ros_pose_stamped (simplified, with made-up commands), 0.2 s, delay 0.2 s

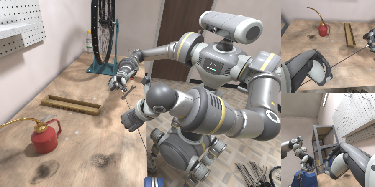R 602 -178 1086, 35 90 -25, 81 -16 57, 0, tips 15 31 91, 16 45 92, 6 36 58, -8 35 51, -18 34 47. L 645 -54 1045, -59 -32 -74, -79 42 45, 0, tips 14 -33 90, 16 -43 91, 6 -37 57, -8 -34 51, -18 -34 47. Camera 938 215 1413, -64 -55 -54, -71 69 13
right_pose: {position: {x: 0.6025, y: -0.1776, z: 1.0856}, orientation: {x: -0.483, y: -0.626, z: -0.588, w: 0.171}}
right_gripper: {position: 0.0000}
right_thumb: {thumb_x: 0.0147, thumb_y: 0.0311, thumb_z: 0.0907}
right_index: {index_x: 0.0162, index_y: 0.0446, index_z: 0.0924}
right_middle: {middle_x: 0.0056, middle_y: 0.0362, middle_z: 0.0580}
right_ring: {ring_x: -0.0080, ring_y: 0.0345, ring_z: 0.0512}
right_little: {little_x: -0.0177, little_y: 0.0336, little_z: 0.0469}
left_pose: {position: {x: 0.6445, y: -0.0540, z: 1.0453}, orientation: {x: 0.538, y: -0.762, z: -0.042, w: 0.357}}
left_gripper: {position: 0.0000}
left_thumb: {thumb_x: 0.0140, thumb_y: -0.0329, thumb_z: 0.0900}
left_index: {index_x: 0.0160, index_y: -0.0429, index_z: 0.0913}
left_middle: {middle_x: 0.0055, middle_y: -0.0366, middle_z: 0.0574}
left_ring: {ring_x: -0.0082, ring_y: -0.0344, ring_z: 0.0509}
left_little: {little_x: -0.0181, little_y: -0.0339, little_z: 0.0465}

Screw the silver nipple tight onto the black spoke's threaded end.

right_pose: {position: {x: 0.6022, y: -0.1777, z: 1.0848}, orientation: {x: -0.512, y: -0.602, z: -0.580, w: 0.197}}
right_gripper: {position: 0.0004}
right_thumb: {thumb_x: 0.0152, thumb_y: 0.0345, thumb_z: 0.0892}
right_index: {index_x: 0.0168, index_y: 0.0422, index_z: 0.0906}
right_middle: {middle_x: 0.0056, middle_y: 0.0362, middle_z: 0.0579}
right_ring: {ring_x: -0.0080, ring_y: 0.0346, ring_z: 0.0509}
right_little: {little_x: -0.0175, little_y: 0.0336, little_z: 0.0470}
left_pose: {position: {x: 0.6445, y: -0.0542, z: 1.0454}, orientation: {x: 0.538, y: -0.763, z: -0.042, w: 0.357}}
left_thumb: {thumb_x: 0.0144, thumb_y: -0.0348, thumb_z: 0.0891}
left_index: {index_x: 0.0159, index_y: -0.0403, index_z: 0.0895}
left_ring: {ring_x: -0.0083, ring_y: -0.0346, ring_z: 0.0511}
left_little: {little_x: -0.0179, little_y: -0.0339, little_z: 0.0465}
